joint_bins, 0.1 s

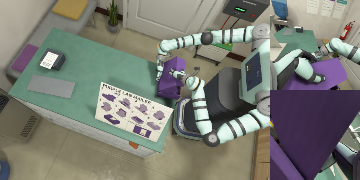R joints 58 18 -38 43 121 -76 -69, 575 -25 925, 15 31 -94, -11 95 30, 81, tips 13 -11 103, 18 89 104, 3 90 105. L joints 56 44 -55 114 63 -61 119, 466 -14 1067, -10 -77 -63, -98 -2 18, 51, tips 13 -10 105, 18 -72 106, 3 -76 105. Torso joints 334. Base. Camera 714 607 2101, -1 -39 -92, -98 -17 8

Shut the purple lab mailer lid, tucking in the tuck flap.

128 128 128 127 128 128 128 255 128 128 128 128 128 128 128 128 128 119 126 129 134 105 129 128 145 128 127 128 128 130 128 128 130 128 128 128 128 128
